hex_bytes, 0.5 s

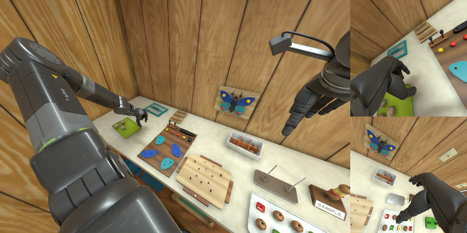R 301 195 232, 0 100 0, 73 0 68, 96, tips 15 -12 123, 21 106 124, 4 106 125, -13 107 122, -28 104 102. L -211 501 572, 0 100 0, -40 1 -92, 25, tips 15 -19 124, 15 -74 126, 7 -44 74, -10 -41 66, -22 -39 60. Base. Head 47 38. Camera 587, 0 62 79, 100 1 0

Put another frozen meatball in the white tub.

80080080080080080000080080080080080080080080080080080080080080080026B93E85C7F07EC582BFA800800800800800800800800800800800800800800800800800800800800
